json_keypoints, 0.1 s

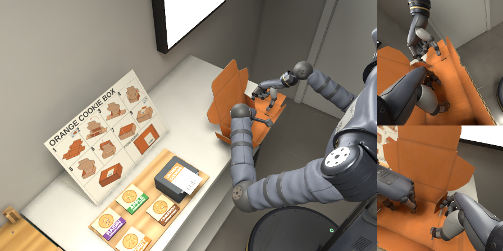R 431 -224 898, 1 46 -89, 100 -5 -1, 36, tips 15 12 124, 15 83 125, 6 44 74, -10 40 66, -21 39 60. L 430 -104 867, -1 0 -100, -14 99 0, 32, tips 15 -13 124, 15 -78 125, 6 -43 74, -10 -40 66, -21 -39 59. Base. Camera 156 757 1962, 35 -53 -78, -85 -53 -2
{"right": {"points": [429.4, -279.5, 1004.1, 403.3, -222.8, 897.9, 459.1, -225.4, 897.5], "thumb": [14.9, 12.4, 124.4], "index": [14.6, 82.7, 125.3], "middle": [6.3, 43.7, 74.4], "ring": [-9.7, 39.9, 66.0], "little": [-21.4, 39.1, 59.6]}, "left": {"points": [431.0, -103.7, 986.9, 426.3, -78.2, 866.8, 433.7, -130.1, 867.0], "thumb": [15.0, -13.3, 124.0], "index": [15.2, -78.1, 124.7], "middle": [6.1, -43.4, 74.2], "ring": [-9.7, -40.0, 65.8], "little": [-21.4, -39.2, 59.3]}, "base": [0.0, 0.0, 0.000]}

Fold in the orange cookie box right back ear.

{"right": {"points": [439.8, -252.8, 993.9, 413.6, -195.9, 887.9, 468.7, -198.3, 887.3], "thumb": [15.6, 12.4, 124.3], "index": [15.6, 80.3, 125.3], "middle": [6.3, 42.9, 73.8], "ring": [-9.8, 39.8, 65.5], "little": [-21.1, 39.1, 59.6]}, "left": {"points": [430.9, -102.4, 974.2, 425.8, -78.3, 854.1, 432.9, -128.1, 854.3], "thumb": [15.0, -17.9, 124.5], "index": [15.1, -82.7, 125.0], "middle": [6.0, -43.4, 74.3], "ring": [-10.5, -40.0, 65.6], "little": [-21.1, -39.3, 58.8]}}
